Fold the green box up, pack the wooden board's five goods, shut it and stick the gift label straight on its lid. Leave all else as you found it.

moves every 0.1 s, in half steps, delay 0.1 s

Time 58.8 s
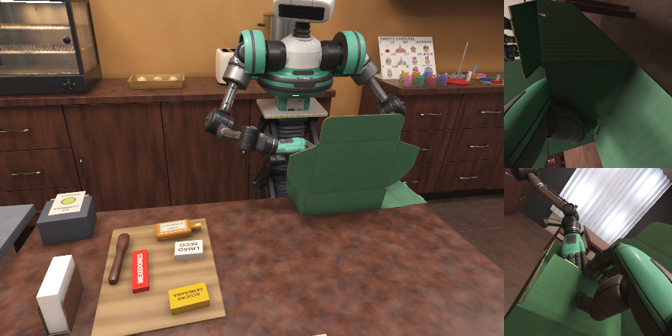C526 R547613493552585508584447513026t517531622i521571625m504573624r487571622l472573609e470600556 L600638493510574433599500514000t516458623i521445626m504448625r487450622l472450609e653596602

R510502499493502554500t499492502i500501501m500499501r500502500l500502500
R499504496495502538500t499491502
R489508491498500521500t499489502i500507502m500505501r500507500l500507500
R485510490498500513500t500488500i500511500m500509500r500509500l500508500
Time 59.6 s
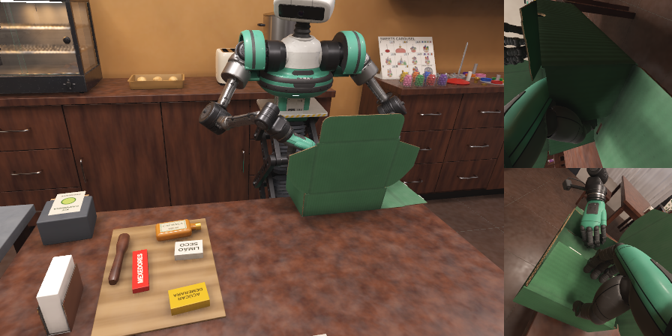C526 R544615491512599502598488515047t515517624i521580626m504577625r487577622l472579609e468592548 L600638493509574433599500514000t516458623i521445626m504448625r487450622l472450609e653596602

R492516491t500488500i499513499m500512500r500512500l500510499
R496510493t500488500i499513499m500512500r500512500l500510499
Ri500507500m500510500 Ll502501500
Ri500498500m500508500l500503499
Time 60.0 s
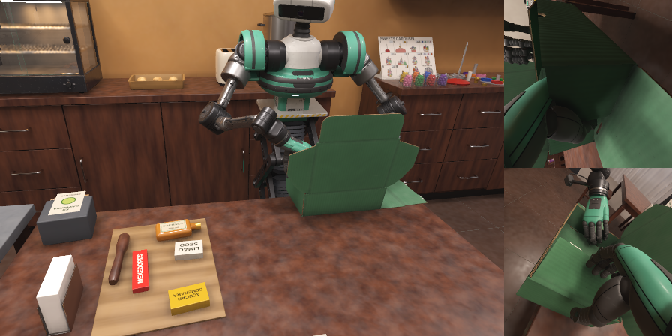C526 R542618490512599502598488515070t515505625i521594625m504587625r487589622l472591609e468593548 L600638493509574433599500514000t516458623i521445626m504448625r487450622l471450609e653596602

Rm500507500
R506510497499498501500t500502500i500495500m500501500r500498500l500499500
R511528495493496498500t500504500i500498500m500498500
R516546491490494498500t501511500i500495501m500495500r500494500l500496501
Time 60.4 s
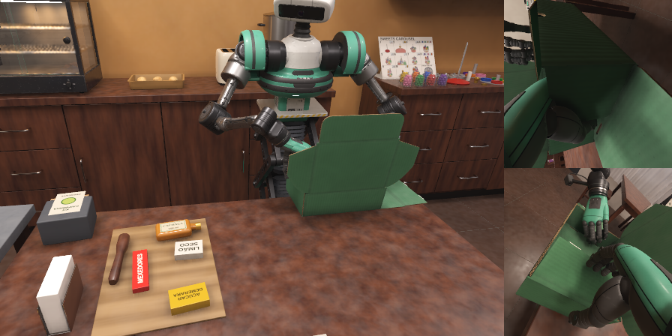C526 R542618490512599502598488515076t515502624i521593625m504593625r487592622l472593608e468593548 L600638493509574433599500514000t516458623i521445626m504448625r487450622l472450609e653596602

R510554490493496504500t501523499i500489501m500492500l500496501 Lr500502499l499501500
R505552490497496508500t501523498i500488500m500492500r500494500l500495501
R497548491498498504500t502530494i500482499m500489500r500495500l500495501
R496548493500500494500t502530492i499484498m500491499
